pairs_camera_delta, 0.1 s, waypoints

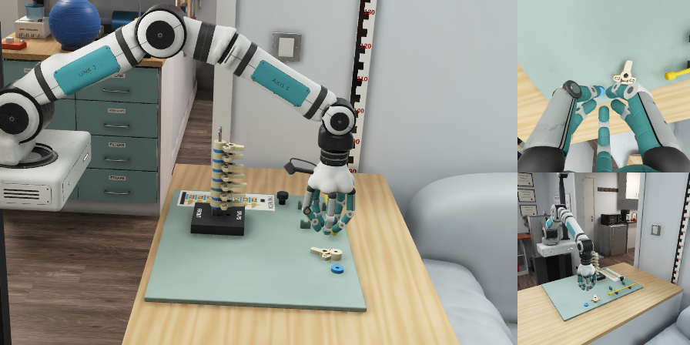R 153 117 1681, -6 94 34, 96 -4 29, 24, tips 0 -21 147, 18 -6 146, 12 16 146, -11 16 147, -19 -7 147. Base. Camera 802, 6 -94 -35

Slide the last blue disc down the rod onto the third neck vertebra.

position x=+22 y=+35 z=-7 rotation rx=-0.1 ry=+1.6 rz=+0.4 grip=+21 thumb thumb_x=+0 thumb_y=-11 thumb_z=+0 index index_x=+12 index_y=-4 index_z=+1 middle middle_x=+7 middle_y=+10 middle_z=+1 ring ring_x=-8 ring_y=+10 ring_z=+0 little little_x=-12 little_y=-3 little_z=+0 | base forward=+0 left=+0 turn_left=+0.0
